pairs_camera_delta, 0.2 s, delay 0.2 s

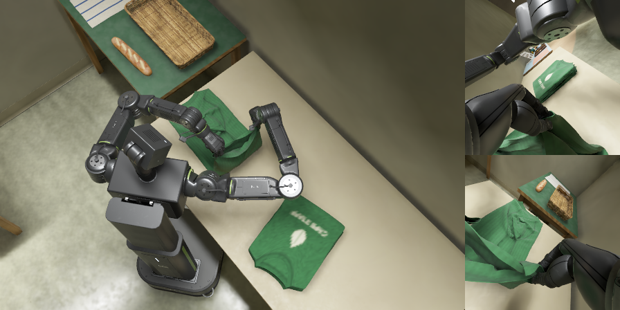R 101 -131 2012, 12 52 85, -49 -71 51, 1, tips 13 28 106, 19 41 105, 4 43 107, -11 38 103, -23 40 92. L -65 -2 1963, 16 48 86, -77 -48 42, 1, tips 11 -28 105, 18 -41 105, 4 -41 106, -11 -39 102, -23 -40 92. Base. Camera 2030, -4 -40 -92

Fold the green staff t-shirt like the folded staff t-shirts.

R: position x=-28 y=-31 z=+10 rotation rx=-1.0 ry=+0.6 rz=-0.2 grip=-1 thumb thumb_x=+2 thumb_y=+27 thumb_z=-10 index index_x=-2 index_y=-10 index_z=-5 middle middle_x=+0 middle_y=-8 middle_z=-4 ring ring_x=+0 ring_y=+0 ring_z=+0 little little_x=+0 little_y=+1 little_z=+0 | L: position x=-28 y=-32 z=+9 rotation rx=-0.6 ry=+0.9 rz=-0.3 grip=-1 thumb thumb_x=+3 thumb_y=-22 thumb_z=-8 index index_x=-2 index_y=+11 index_z=-5 middle middle_x=+0 middle_y=+6 middle_z=-3 ring ring_x=+0 ring_y=+0 ring_z=+0 little little_x=+0 little_y=-1 little_z=+0 | base forward=+0 left=+0 turn_left=+0.0
